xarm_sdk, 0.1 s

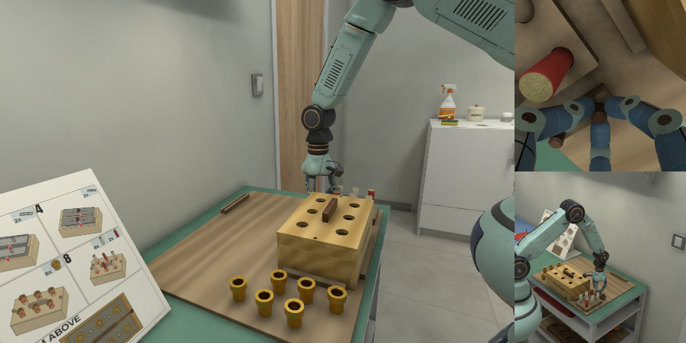R 484 24 49, 0 0 -100, 75 66 0, 11, tips 0 -14 147, 11 6 148, -12 7 147. Base. Camera 42 701 399, 68 -66 -30, -71 -71 -5
arm.set_servo_cartesian([483.7, 23.8, 49.3, 180.0, 0.0, 131.6])
arm.set_gripper_position(65)
arm.move_thumb(0.0, -14.2, 146.7)
arm.move_index(11.1, 6.5, 147.6)
arm.move_middle(-11.5, 6.7, 147.2)
base.move(0.0, 0.0, 0.0)

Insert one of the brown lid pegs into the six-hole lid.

arm.set_servo_cartesian([483.7, 23.8, 57.9, 180.0, 0.0, 131.6])
arm.set_gripper_position(0)
arm.move_thumb(0.0, -6.4, 142.2)
arm.move_index(-1.4, -0.5, 139.1)
arm.move_middle(-0.1, 0.7, 139.6)
base.move(0.1, 0.0, 0.0)
